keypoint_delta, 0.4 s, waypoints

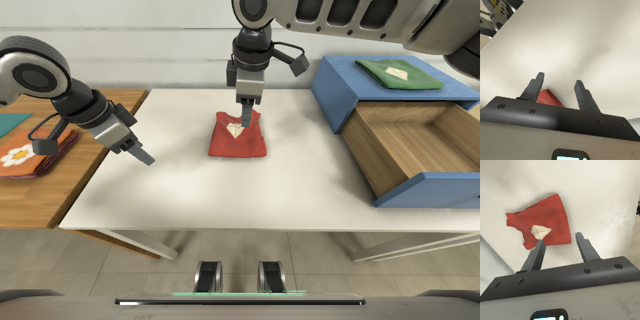R 16 235 339, -4 99 16, -7 16 -98, 59. L -241 296 260, 15 98 15, -70 0 72, 60. Base. Head 0 52. Camera 1206, 0 78 62, 100 0 0

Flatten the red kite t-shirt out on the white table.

R494499499503499502505501502 L500500500 B500500500
